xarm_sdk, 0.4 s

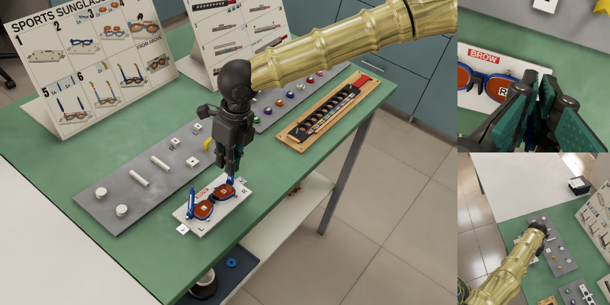R 718 -364 62, 0 0 -100, -22 -98 0, 5. Camera 446 314 802, 27 -67 -70, -88 -46 10
arm.set_servo_cartesian([718.2, -364.0, 62.5, 179.9, -0.2, -12.8])
arm.set_gripper_position(35)

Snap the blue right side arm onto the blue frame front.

arm.set_servo_cartesian([718.4, -364.5, 61.1, 180.0, -0.2, -12.8])
arm.set_gripper_position(228)
